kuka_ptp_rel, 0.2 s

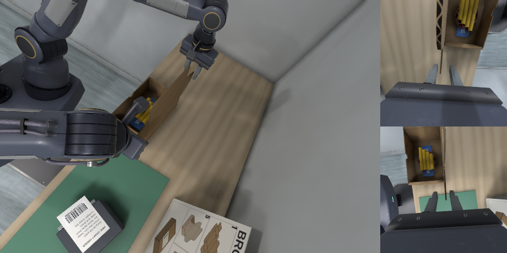R joints -27 43 7 60 -3 75 -56, 527 79 964, 1 38 -92, 100 -3 0, 30. L joints 4 32 -15 52 -10 92 -109, 537 397 966, 0 -4 -100, -100 3 0, 29. Torso joints 366. Base. Camera 651 -56 1461, -2 47 -88, 84 48 24

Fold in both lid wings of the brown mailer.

R: PTP_REL {A1 0.00, A2 0.01, A3 0.00, A4 0.08, A5 0.00, A6 -0.09, A7 0.01}
L: PTP_REL {A1 0.02, A2 -0.05, A3 0.00, A4 0.26, A5 0.00, A6 -0.21, A7 0.01}
